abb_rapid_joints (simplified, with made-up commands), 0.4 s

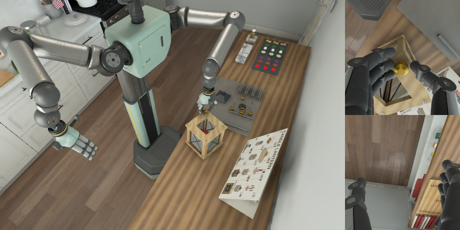R joints 40 138 -50 121 -71 30 67, 201 -593 424, 1 0 -100, 91 41 1, 126, tips 0 -75 145, 23 74 147, 0 74 147, -23 74 147. L joints 98 18 -110 110 -71 1 46, 447 50 221, 1 0 -100, 69 72 1, 26, tips 0 23 145, 23 -21 147, 0 -21 147, -23 -21 146. Torso joints 930. Base. Camera 810 -639 1188, -41 44 -80, 78 62 -6
T_ROB_R: MoveAbsJ [40.3,138.4,-49.6,121.2,-71.4,30.2,67.0], v10, fine, tool0;
T_ROB_R: g_MoveTo 126.1;
T_ROB_R: Set_thumb [0.0,-75.3,145.1];
T_ROB_R: Set_index [23.0,73.7,146.7];
T_ROB_R: Set_middle [0.0,73.7,146.7];
T_ROB_R: Set_ring [-23.0,73.7,146.7];
T_ROB_L: MoveAbsJ [98.5,18.1,-110.2,109.6,-71.0,1.3,46.5], v10, fine, tool0;
T_ROB_L: g_MoveTo 26.4;
T_ROB_L: Set_thumb [0.0,22.7,144.6];
T_ROB_L: Set_index [23.0,-20.8,146.6];
T_ROB_L: Set_middle [0.0,-21.3,146.9];
T_ROB_L: Set_ring [-23.0,-21.0,146.5];
Set_torso [930.2];
Set_base [0.0,0.0,0.0];

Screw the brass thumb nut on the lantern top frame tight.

T_ROB_R: MoveAbsJ [40.4,138.3,-49.7,121.3,-71.3,30.0,67.1], v10, fine, tool0;
T_ROB_R: Set_index [23.0,73.6,146.8];
T_ROB_R: Set_middle [0.0,73.6,146.8];
T_ROB_R: Set_ring [-23.0,73.6,146.8];
T_ROB_L: MoveAbsJ [98.9,17.0,-110.9,109.8,-70.0,1.2,102.9], v20, fine, tool0;
T_ROB_L: g_MoveTo 25.6;
T_ROB_L: Set_thumb [0.0,22.2,144.7];
T_ROB_L: Set_index [23.0,-20.8,146.5];
T_ROB_L: Set_middle [0.0,-20.3,146.9];
T_ROB_L: Set_ring [-23.0,-20.4,146.5];
Set_torso [931.3];
Set_base [0.2,0.1,0.0];
